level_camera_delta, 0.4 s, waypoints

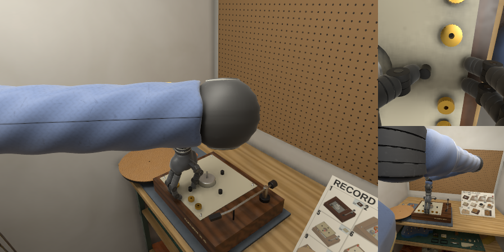R -46 685 773, 0 100 0, -82 0 -57, 54, tips 0 -38 176, 15 39 179, -15 39 179. Base. Camera 796, -2 47 88, 100 5 0

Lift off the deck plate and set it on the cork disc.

R500486501499500502485t500538486i500466490m500466489 B500500500
